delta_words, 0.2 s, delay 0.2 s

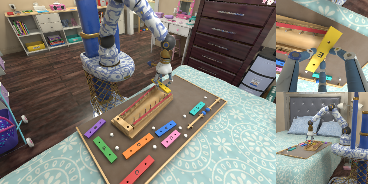R 151 479 661, 0 100 1, 85 0 53, 40, tips 0 -25 148, 24 16 147, -25 17 147. Base. Camera 597, 1 64 77, 100 -1 0

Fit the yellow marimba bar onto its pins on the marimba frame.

R left 38 down 6 near 54 ccw 16 close 15t500524489i493483495m508483494
